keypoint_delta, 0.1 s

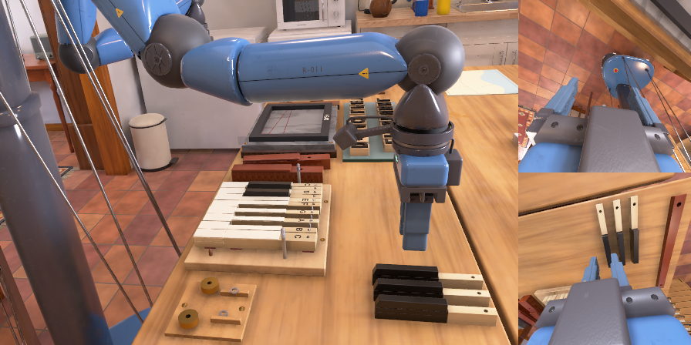R 173 335 481, 0 100 0, -18 0 -98, 24. L -186 284 1236, 0 100 0, 17 0 -99, 94. Base. Camera 1294, -4 43 90, 100 9 0

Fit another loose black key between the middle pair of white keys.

R506513493501500499501500499 L500500500 B500500500
